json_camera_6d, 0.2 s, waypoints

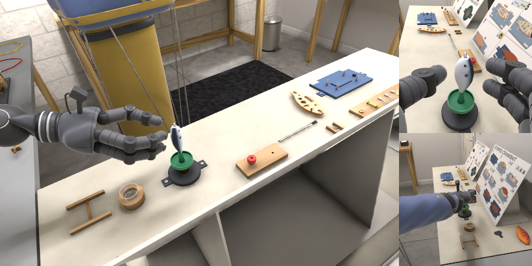R -95 -4 508, 96 3 29, 21 62 -76, 47, tips 0 -35 177, 15 34 178, -15 34 178. Base. Camera 484, -10 -74 -66
{"arm": {"position": [-0.095, -0.004, 0.508], "rotation": [0.207, -0.784, -0.585, 0.208, 0.619, -0.757], "gripper": 0.047, "thumb": [0.000, -0.035, 0.177], "index": [0.015, 0.034, 0.178], "middle": [-0.015, 0.034, 0.178]}, "base": [0.000, 0.000, 0.000]}

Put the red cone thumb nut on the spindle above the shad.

{"arm": {"position": [-0.088, -0.012, 0.494], "rotation": [0.344, -0.804, -0.486, 0.355, 0.590, -0.725], "gripper": 0.047, "thumb": [0.000, -0.035, 0.177], "index": [0.015, 0.034, 0.178], "middle": [-0.015, 0.034, 0.178]}, "base": [0.000, 0.000, 0.000]}
